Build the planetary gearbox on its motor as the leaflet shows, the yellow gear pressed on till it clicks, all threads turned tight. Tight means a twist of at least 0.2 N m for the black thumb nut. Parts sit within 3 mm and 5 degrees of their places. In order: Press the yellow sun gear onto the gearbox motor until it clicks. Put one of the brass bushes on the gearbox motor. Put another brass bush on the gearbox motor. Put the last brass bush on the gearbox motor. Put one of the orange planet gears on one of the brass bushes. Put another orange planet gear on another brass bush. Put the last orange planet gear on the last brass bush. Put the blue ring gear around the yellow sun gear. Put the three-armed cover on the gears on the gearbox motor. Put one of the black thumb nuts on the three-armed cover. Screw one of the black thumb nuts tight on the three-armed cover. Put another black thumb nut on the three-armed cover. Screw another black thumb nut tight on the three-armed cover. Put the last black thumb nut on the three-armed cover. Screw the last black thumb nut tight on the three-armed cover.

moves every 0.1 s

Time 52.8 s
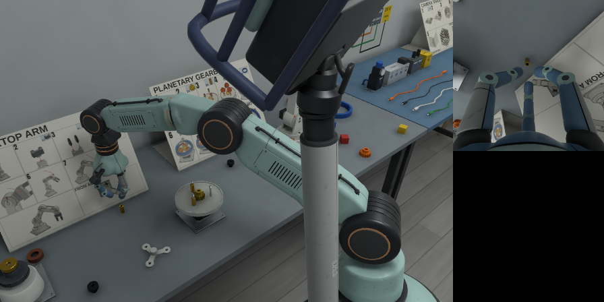C535 R418681457501600500425501566022t500481646i516509647m484510646e498604426

R499516500
R500511500
R500507500
hold
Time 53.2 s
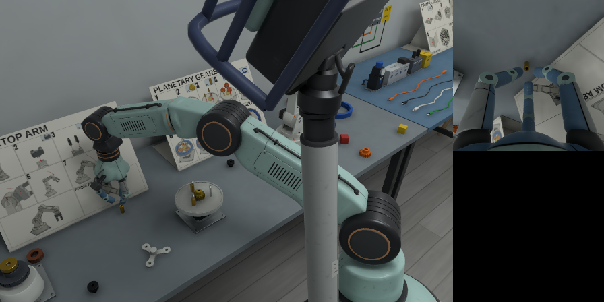C535 R418686457500600500425500566022t500481646i516509647m484510646e497606426

R500501500
hold
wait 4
R501512499
R503522499
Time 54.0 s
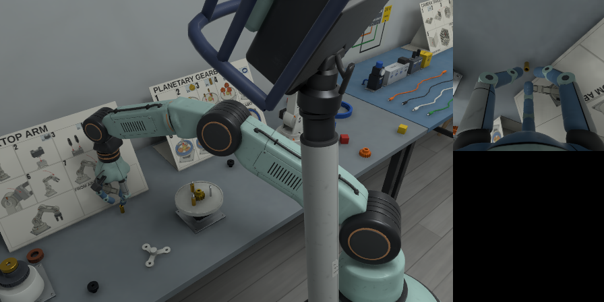C535 R418688457500600500425500566022t500481646i516509647m484510646e497606426

R503521499
R501514500501500500500
R500508500
R500504500
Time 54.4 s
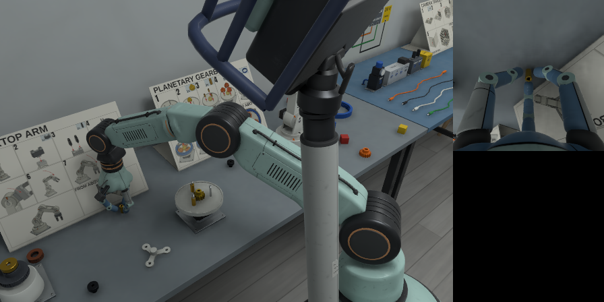C535 R419695457500600500425500566022t500481646i516509647m484510646e497607427

hold
hold
hold
Rt500505500i496498500m504498500
hold
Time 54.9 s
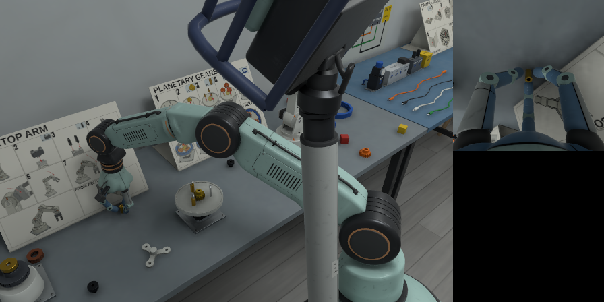C535 R419695457500600500425500566018t500483646i515508647m485509646e497607427

Ri495498500m504498500
Rt500505500i495498500m504497500
Ri495498500m504497500
Rt500505500i495497500m504497500
